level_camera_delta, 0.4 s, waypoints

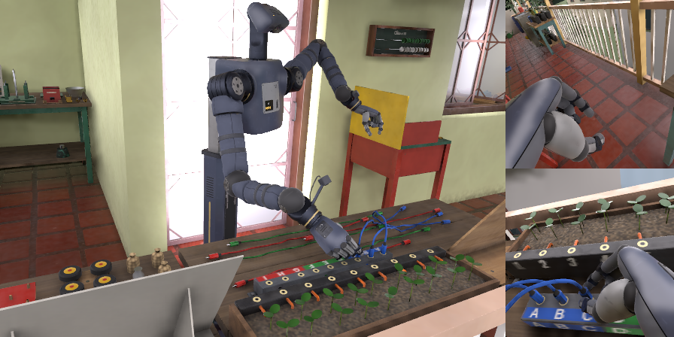R 307 546 959, 74 64 22, 28 0 -96, 2, tips 12 34 124, 16 58 126, 7 44 65, -10 42 57, -22 41 52. L 560 398 1744, 21 92 -33, -97 18 -13, 15, tips 15 -26 124, 15 -68 125, 7 -44 74, -10 -40 66, -22 -39 60. Base. Camera 611, 1 32 95, 100 -4 0

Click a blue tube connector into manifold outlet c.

R500507500500500500498t503511497i502491497m500500500r500500500l501499500 L500500500500500500501t500500500i500500500m500500500r500501500l500500500 B500500500
